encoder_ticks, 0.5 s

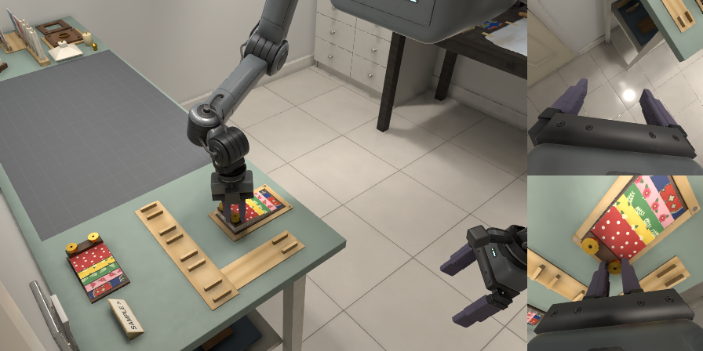R joints 3 18 -26 90 -74 -72 44, 327 -151 48, 0 0 -100, -83 55 0, 25. L joints -43 100 -39 129 17 -15 -131, 199 347 173, 36 -32 -88, -69 -73 -1, 94. Torso joints 637. Base. Camera 730 524 830, -45 -62 -64, -80 60 -2
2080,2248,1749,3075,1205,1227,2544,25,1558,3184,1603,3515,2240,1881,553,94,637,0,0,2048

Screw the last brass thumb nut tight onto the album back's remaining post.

2007,2182,1852,3099,1303,1153,2722,13,1557,3183,1603,3515,2240,1882,552,94,638,0,0,2048
